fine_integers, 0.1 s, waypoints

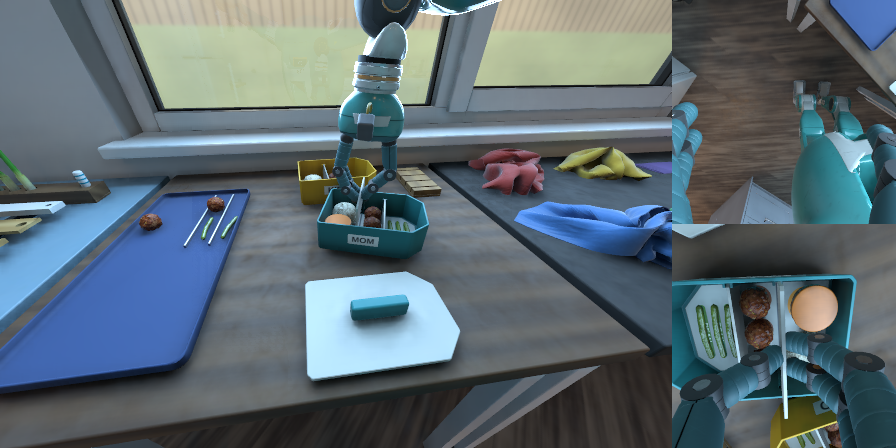R 376 -336 90, 5 4 -100, 82 56 6, 0, tips 0 -8 145, 12 7 146, -12 7 146. L 298 239 424, 0 0 -100, 0 -100 0, 126, tips 0 75 145, 12 -74 147, -12 -74 147. Base. Head -46 36. Camera 169 -63 265, 57 -58 -58, -72 -70 0
37596,-33586,8963,14536,27576,881,0,0,-780,14455,1151,711,14582,-1152,651,14613,29819,23897,42435,-31404,2,-24,12610,0,7515,14544,1152,-7406,14654,-1151,-7406,14654,0,0,0,-7991,6219

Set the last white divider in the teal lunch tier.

37534,-33604,8804,14456,27427,1195,0,0,746,13656,1151,-407,14058,-1152,-572,14003,29820,23898,42433,-31433,-6,2,12610,0,7515,14544,1152,-7406,14654,-1151,-7407,14654,-36,28,-7,-7926,6219
